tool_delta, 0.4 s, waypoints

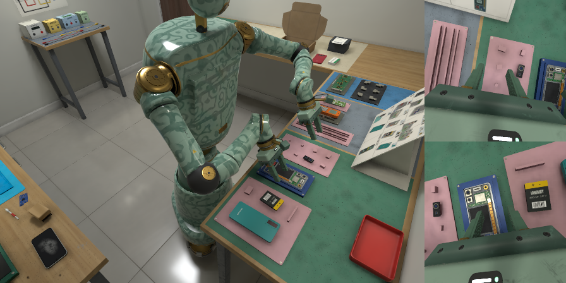R 222 707 591, 41 85 -33, -62 0 -78, 52. L 399 673 769, 38 87 -33, -64 -1 -76, 50. Base. Camera 752, -3 67 74, 100 4 0

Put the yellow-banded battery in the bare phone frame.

R519576505497497505508 L500501500 B500500500
